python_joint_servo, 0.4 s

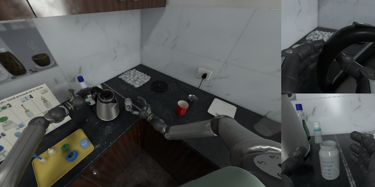R joints 45 43 -101 86 55 0 151, 653 -131 115, 86 49 12, 49 -87 0, 79, tips 0 -49 145, 23 48 147, 0 48 147, -23 48 147. L joints 32 31 -24 79 -34 10 127, 750 136 209, 68 -73 -9, -73 -68 1, 26, tips 0 21 144, 23 -14 145, 0 -22 147, -23 -27 148. Torso joints 779. Base. Head -17 42. Camera 137 -24 692, 71 -22 -67, -29 -96 0
right.servo_j([0.780, 0.745, -1.759, 1.495, 0.968, -0.005, 2.640])
right.gripper.move(0.079)
right.move_thumb(0.000, -0.049, 0.145)
right.move_index(0.023, 0.048, 0.147)
right.move_middle(0.000, 0.048, 0.147)
right.move_ring(-0.023, 0.048, 0.147)
left.servo_j([0.550, 0.548, -0.419, 1.382, -0.600, 0.171, 2.222])
left.gripper.move(0.026)
left.move_thumb(0.000, 0.021, 0.144)
left.move_index(0.023, -0.014, 0.145)
left.move_middle(0.000, -0.022, 0.147)
left.move_ring(-0.023, -0.027, 0.148)
torso.move(0.779)
base.move(0.000, 0.000, 0.000)
head.move(-0.295, 0.734)

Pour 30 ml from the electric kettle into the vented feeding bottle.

right.servo_j([0.779, 0.745, -1.759, 1.495, 0.969, -0.005, 2.639])
right.gripper.move(0.080)
right.move_thumb(0.000, -0.050, 0.145)
left.servo_j([0.440, 0.521, -0.396, 1.629, -0.358, -0.163, 2.150])
left.gripper.move(0.011)
left.move_thumb(0.000, -0.012, 0.127)
left.move_index(0.023, -0.002, 0.140)
left.move_middle(0.000, -0.001, 0.139)
left.move_ring(-0.023, 0.003, 0.136)
head.move(-0.293, 0.733)
